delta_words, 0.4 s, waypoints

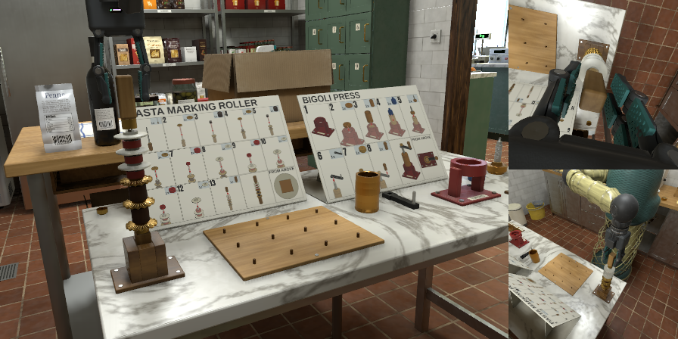R -209 50 683, 0 100 0, -95 0 -30, 45. Camera 373, -1 27 96, 100 4 0

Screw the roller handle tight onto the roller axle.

R up 1 close 28
